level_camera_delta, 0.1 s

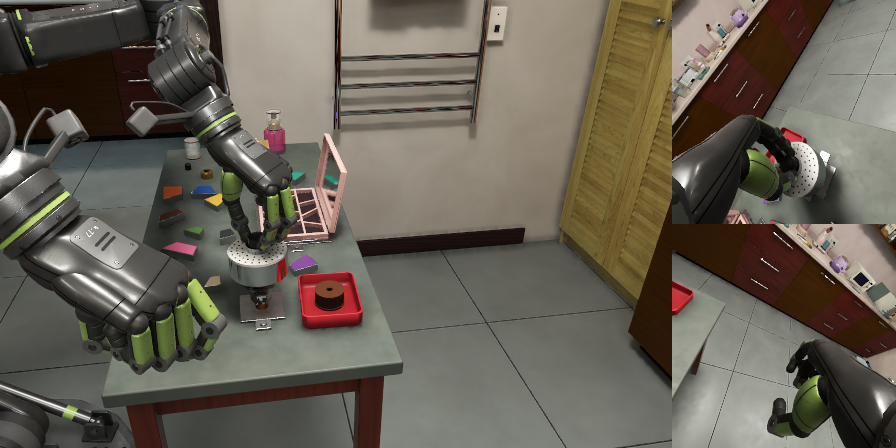R -148 324 354, 1 100 0, 99 -1 -12, 24, tips 16 20 107, 16 74 108, 7 43 74, -10 40 66, -21 39 60. L -99 365 634, 0 100 0, -91 0 41, 15, tips 15 -29 124, 25 -59 125, 5 -60 125, -10 -40 60, -21 -40 54. Base. Camera 482, 0 48 88, 100 -1 0

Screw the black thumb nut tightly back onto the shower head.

R500500500500500500501t500499499i500500500m500500500r500500500l500500500 L500500500500531501486t503474490i497513495m500513494r500499497l500500498 B500500500
